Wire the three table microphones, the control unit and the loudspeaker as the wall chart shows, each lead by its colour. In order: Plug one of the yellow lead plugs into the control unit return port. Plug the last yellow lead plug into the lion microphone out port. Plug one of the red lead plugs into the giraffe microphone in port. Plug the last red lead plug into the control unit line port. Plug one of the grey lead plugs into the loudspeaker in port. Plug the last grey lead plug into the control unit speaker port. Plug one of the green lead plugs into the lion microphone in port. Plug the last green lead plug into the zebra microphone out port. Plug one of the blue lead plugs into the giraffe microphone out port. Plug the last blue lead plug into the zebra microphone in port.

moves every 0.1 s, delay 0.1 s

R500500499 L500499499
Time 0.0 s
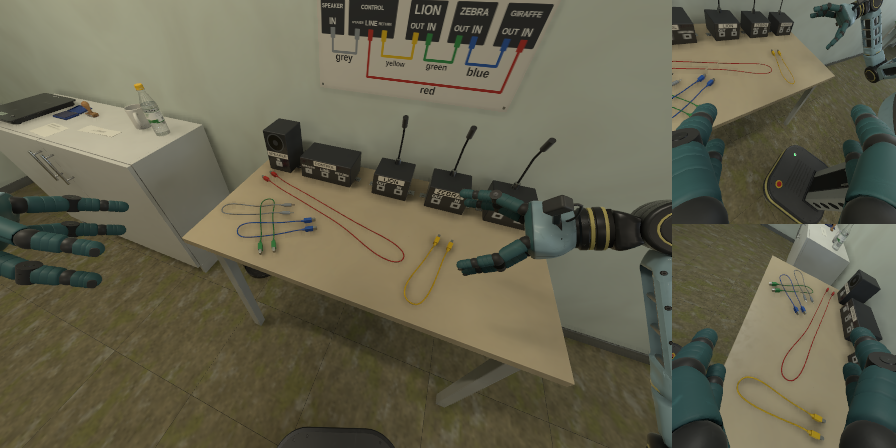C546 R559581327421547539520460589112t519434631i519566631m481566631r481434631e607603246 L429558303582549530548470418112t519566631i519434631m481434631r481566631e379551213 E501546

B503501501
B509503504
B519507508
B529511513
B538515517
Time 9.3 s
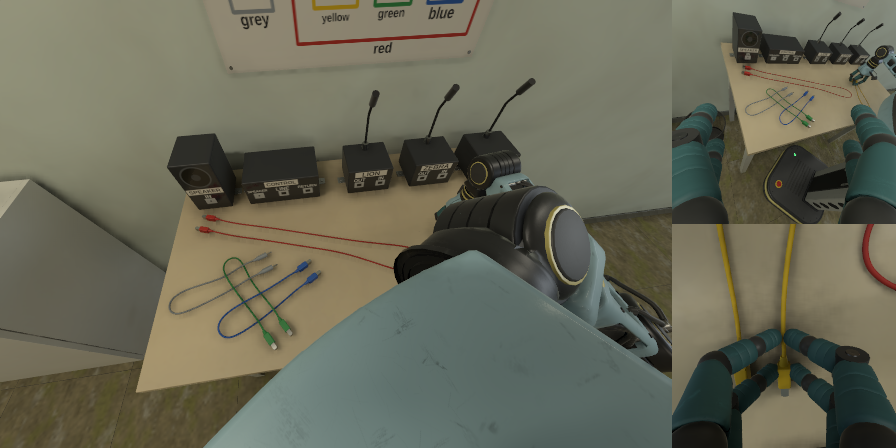C556 R577642344500600500400500505001t519490629i519508629m481512631r481488631e594591269 L401556231535549580593470478112t519566631i519434631m481434631r481566631e431548134 E455556

R480500501t500497501i500505502
R482502501t500494500i500507500m500505500r500495500
R488502501m500507499r500493500
Rm500507499
Rt500498500m500503500r500497500
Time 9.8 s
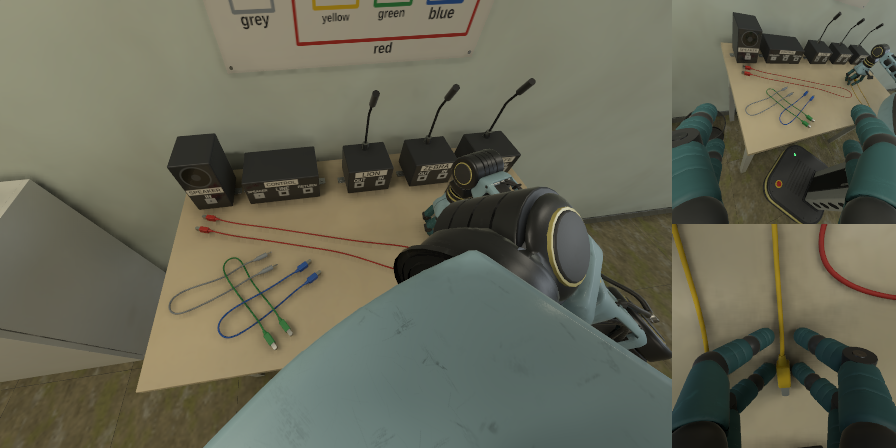C556 R570642344500600500400500505018t519483631i519517631m481517632r481483632e593593272 L401556231535549580593470478112t519566631i519434631m481434631r481566631e431548133 E455556

R500499500t500498500m500501500
R501494500i500501500
R501489500500500501500
R503486500501500506500
R506486499501500511500
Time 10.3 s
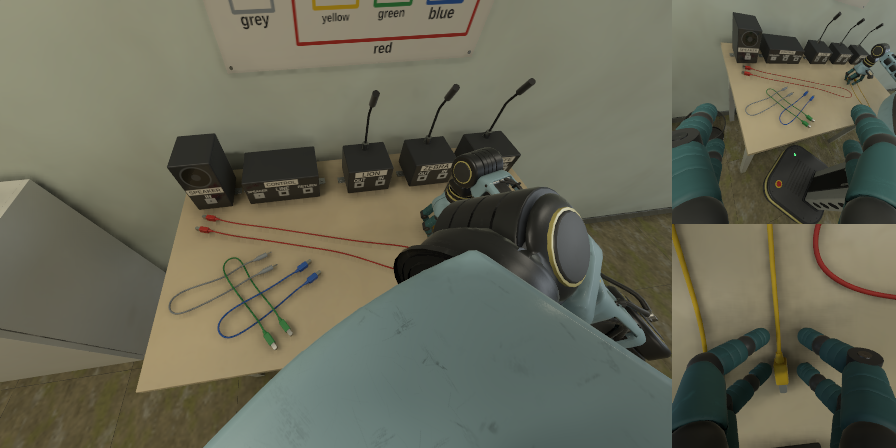C556 R569641344500600500400500505024t519480631i519520631m481520631r481480632e593593272 L401556231535549580593470478112t519566631i519434631m481434631r481566631e431548133 E455556

R509488500501501516500
R510491499501500519500
R510493500501500519500
R508494500501500517500
R506496500500500511500
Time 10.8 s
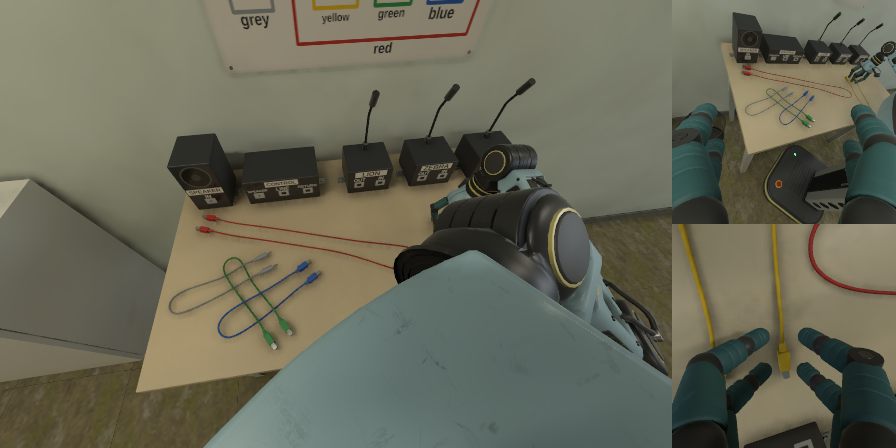C556 R572635344475597502403475505024t519480631i519520631m481520631r481480632e591594268 L401556231535549580593470478112t519566631i519434631m481434631r481566631e431548134 E455556

hold
hold
hold
R501504500500498500500t500505500i500495500m500495500r500504500
R503507500500495500500t500507498i500489497m500489497r500512496
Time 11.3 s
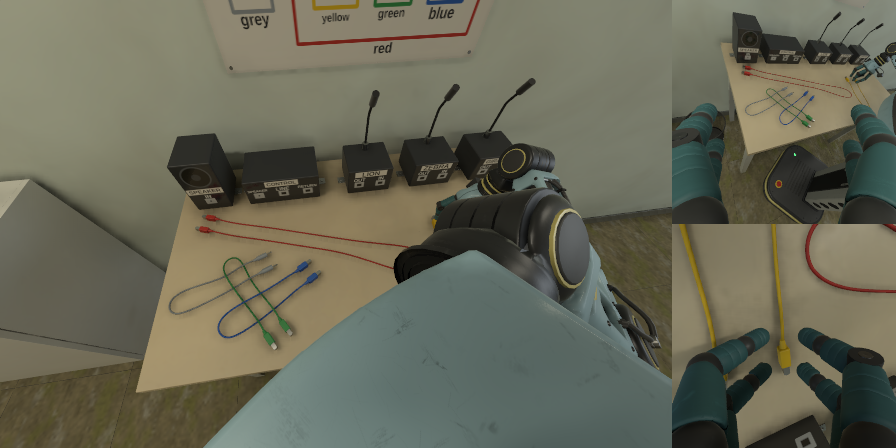C556 R573635344469595501405468505024t519480631i519520631m481520631r481480632e591594268 L401556231535549580593470478112t519566631i519434631m481434631r481566631e431548133 E455556

R505510500500493500500t500504500i500496500m500496500r500504500
R505510500500492500500t500508497i500488495m500488495r500513495
R503510500t500499501i500502501m500502501r500497501
R502510500r500497501
R500508500
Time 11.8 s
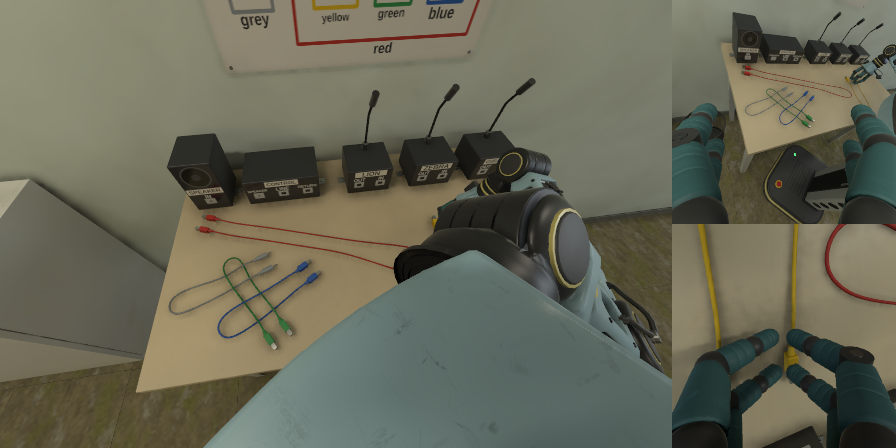C556 R575639344468595499405468496007t519487630i519511629m481511629r481490629e592594269 L401556231535549580593470478112t519566631i519434631m481434631r481566631e431548133 E455556

R500506500
R497503500
R494502500
R492502500
R491502500
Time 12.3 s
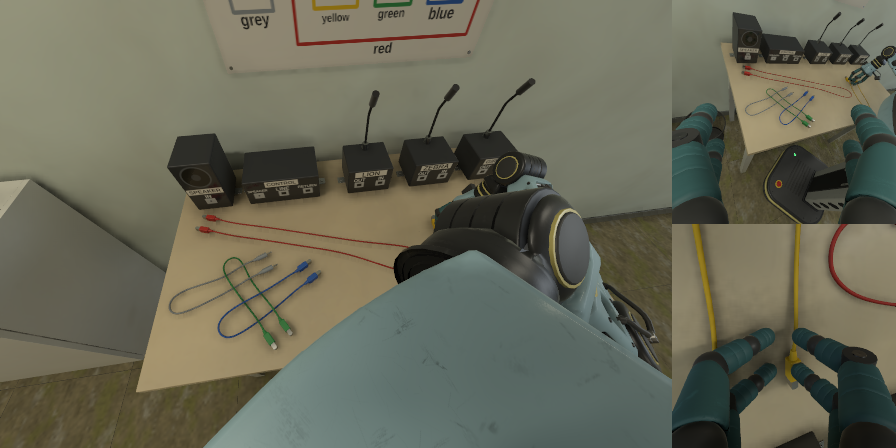C556 R574640344468595499405468496014t519485631i519515631m481515631r481485631e591594269 L401556232535549580593470478112t519566631i519434631m481434631r481566631e431548134 E455556

R491502500500500499500m500501501
R491502500500500497500
R491502499500499495500
R492502500500500492500
R493502500500500490500
